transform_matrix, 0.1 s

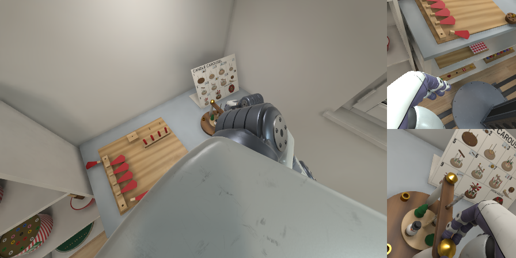R 180 -609 932, 0 0 -100, 74 -68 0, 22, tips 14 28 124, 24 65 126, 6 65 125, -9 40 58, -21 40 53. L 151 332 1006, -57 -36 -74, -79 49 37, 96, tips 15 12 123, 21 -106 124, 4 -106 125, -13 -107 122, -28 -104 102. Base. Head -58 55. Camera 88 -62 1521, 30 -49 -82, -85 -53 0
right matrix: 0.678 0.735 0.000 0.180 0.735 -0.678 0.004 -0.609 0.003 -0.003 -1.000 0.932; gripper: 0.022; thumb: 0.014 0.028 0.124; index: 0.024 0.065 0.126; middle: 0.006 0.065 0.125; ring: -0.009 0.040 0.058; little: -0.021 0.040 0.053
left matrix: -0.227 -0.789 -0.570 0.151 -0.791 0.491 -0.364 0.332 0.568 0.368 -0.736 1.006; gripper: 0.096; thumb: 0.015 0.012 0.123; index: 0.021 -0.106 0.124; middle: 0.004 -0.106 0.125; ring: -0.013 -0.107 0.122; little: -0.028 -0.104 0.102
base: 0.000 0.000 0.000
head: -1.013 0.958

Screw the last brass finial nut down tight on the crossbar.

right matrix: 0.949 0.314 -0.007 0.181 0.314 -0.949 0.001 -0.608 -0.006 -0.003 -1.000 0.932; gripper: 0.007; thumb: 0.018 0.035 0.123; index: 0.023 0.058 0.124; middle: 0.006 0.061 0.123; ring: -0.010 0.041 0.058; little: -0.021 0.041 0.052
left matrix: -0.227 -0.789 -0.570 0.151 -0.791 0.491 -0.365 0.333 0.568 0.368 -0.736 1.006
head: -1.011 0.958
